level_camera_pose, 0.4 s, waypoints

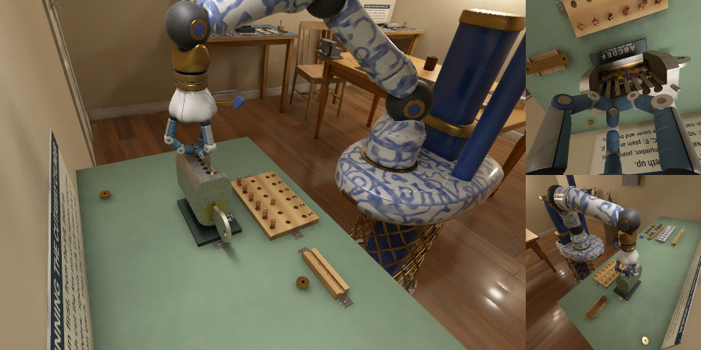R -119 344 552, 0 100 0, -27 0 -96, 3, tips 0 -10 131, 8 5 131, -9 4 130. Base. Camera 514, 4 58 82, 100 -7 0
R470586388500600500473500404003t500500500i500500500m500500500 B500500500

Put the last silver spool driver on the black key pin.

R471586388500600500473500404012t500496500i504501500m497503501
